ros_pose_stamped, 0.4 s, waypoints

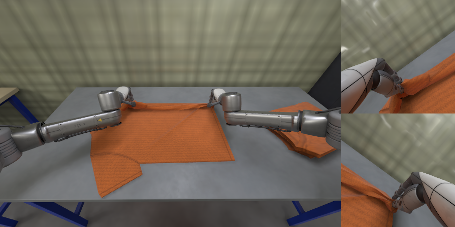R 799 -248 851, 39 0 -92, 92 0 39, 0, tips 17 41 135, 24 56 136, 3 53 136, -11 51 131. L 764 229 885, 39 0 -92, -92 0 -39, 0, tips 17 -43 135, 26 -57 136, 4 -55 136, -11 -52 132. Base. Head 0 42. Camera 140 0 1364, 74 0 -67, 0 -100 0
right_pose: {position: {x: 0.7985, y: -0.2483, z: 0.8513}, orientation: {x: 0.692, y: 0.694, z: 0.138, w: 0.142}}
right_gripper: {position: 0.0000}
right_thumb: {thumb_x: 0.0170, thumb_y: 0.0412, thumb_z: 0.1347}
right_index: {index_x: 0.0244, index_y: 0.0563, index_z: 0.1361}
right_middle: {middle_x: 0.0032, middle_y: 0.0527, middle_z: 0.1360}
right_ring: {ring_x: -0.0111, ring_y: 0.0508, ring_z: 0.1311}
left_pose: {position: {x: 0.7643, y: 0.2289, z: 0.8851}, orientation: {x: -0.694, y: 0.692, z: -0.140, w: 0.143}}
left_gripper: {position: 0.0000}
left_thumb: {thumb_x: 0.0172, thumb_y: -0.0432, thumb_z: 0.1354}
left_index: {index_x: 0.0258, index_y: -0.0566, index_z: 0.1364}
left_middle: {middle_x: 0.0045, middle_y: -0.0552, middle_z: 0.1362}
left_ring: {ring_x: -0.0110, ring_y: -0.0516, ring_z: 0.1316}
base: {forward: 0.0000, left: 0.0000, turn_left: 0.000}
head: {pan: 0.000, tilt: 0.735}

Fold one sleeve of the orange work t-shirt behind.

right_pose: {position: {x: 0.7855, y: -0.2486, z: 0.8392}, orientation: {x: 0.687, y: 0.687, z: 0.168, w: 0.166}}
right_thumb: {thumb_x: 0.0214, thumb_y: 0.0779, thumb_z: 0.1163}
right_index: {index_x: 0.0205, index_y: 0.0354, index_z: 0.1263}
right_middle: {middle_x: 0.0056, middle_y: 0.0408, middle_z: 0.1295}
right_ring: {ring_x: -0.0111, ring_y: 0.0521, ring_z: 0.1313}
left_pose: {position: {x: 0.7334, y: 0.2298, z: 0.8563}, orientation: {x: -0.687, y: 0.687, z: -0.167, w: 0.170}}
left_gripper: {position: 0.0006}
left_thumb: {thumb_x: 0.0219, thumb_y: -0.0826, thumb_z: 0.1157}
left_index: {index_x: 0.0195, index_y: -0.0341, index_z: 0.1261}
left_middle: {middle_x: 0.0058, middle_y: -0.0430, middle_z: 0.1294}
base: {forward: -0.0001, left: 0.0000, turn_left: 0.000}
